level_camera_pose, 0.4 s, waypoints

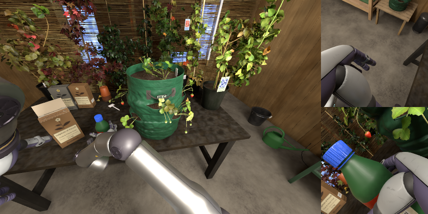R -379 534 497, -76 16 63, 64 1 76, 106, tips 17 -12 136, 28 115 137, 5 115 138, -18 116 134. L -338 270 141, -24 77 59, 51 -41 76, 106, tips 17 12 136, 28 -115 137, 6 -116 138, -18 -116 134. Camera 660, 0 59 81, 100 0 0
R405633374424516563564501576106t500500500i500500500m500500500r500500500 L415568285476577559551459576106t500500500i500500500m500500500r500500500

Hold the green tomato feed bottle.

R405633374424516563564501576095t500509501i499489501m500492500r500491500
